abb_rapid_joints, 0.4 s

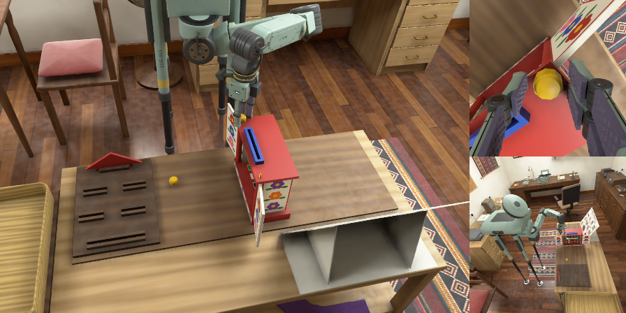R joints -83 105 64 125 62 101 77, 555 93 978, 0 0 -100, -81 58 0, 42. Torso joints 612. Base. Camera 1439 -100 1782, -66 14 -74, 15 99 5
MoveAbsJ [-82.7,105.2,64.3,125.4,62.3,101.0,76.8], vmax, fine, tool0;
g_MoveTo 41.6;
Set_torso [611.7];
Set_base [0.0,0.0,0.0];

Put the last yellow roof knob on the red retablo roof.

MoveAbsJ [-81.7,109.2,61.6,122.4,58.1,101.8,71.6], vmax, fine, tool0;
Set_base [0.0,0.1,0.0];
